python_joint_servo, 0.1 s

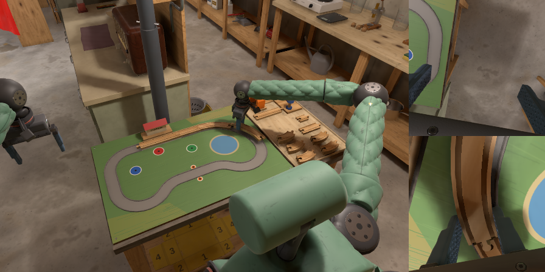R joints 111 53 -115 102 100 -79 8, 786 -327 46, 0 0 -100, -61 79 0, 39. L joints 139 70 -110 107 113 -110 38, 618 484 363, 0 0 -100, -1 100 0, 110. Torso joints 445. Base. Camera -121 265 965, 67 -29 -68, -41 -91 -2
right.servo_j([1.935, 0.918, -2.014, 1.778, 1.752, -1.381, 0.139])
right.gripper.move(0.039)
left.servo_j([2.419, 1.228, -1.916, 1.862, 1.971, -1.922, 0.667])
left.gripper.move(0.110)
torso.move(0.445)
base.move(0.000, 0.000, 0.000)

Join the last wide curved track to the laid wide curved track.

right.servo_j([1.924, 0.891, -2.008, 1.755, 1.753, -1.380, 0.144])
right.gripper.move(0.025)
base.move(0.000, 0.000, -0.001)
